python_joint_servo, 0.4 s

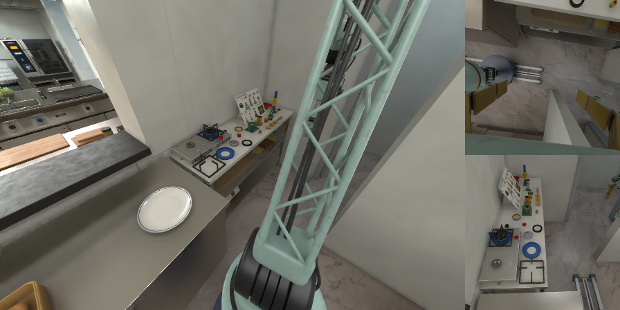R joints 80 21 105 0 54 -80, 148 -669 364, 0 0 -100, 0 -100 0, 176. Torso joints 177. Base. Camera 33 144 758, 48 -62 -62, -79 -62 0
arm.servo_j([1.397, 0.358, 1.830, 0.000, 0.950, -1.397])
arm.gripper.move(0.176)
torso.move(0.177)
base.move(0.000, 0.000, 0.000)

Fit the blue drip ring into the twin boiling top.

arm.servo_j([1.396, 0.361, 1.827, -0.001, 0.954, -1.395])
base.move(-0.001, -0.065, 0.051)
